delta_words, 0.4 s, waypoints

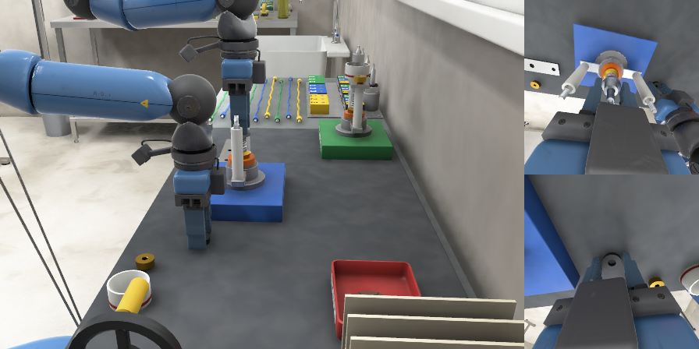R -105 414 727, 0 100 0, -7 0 -100, 41. L -42 280 893, 0 100 0, -7 0 -100, 34. Base. Camera 1288, 0 39 92, 100 1 0

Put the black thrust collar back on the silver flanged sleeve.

R up 2 tipaway 0 close 14 L up 2 tipaway 0 open 23 B500500500
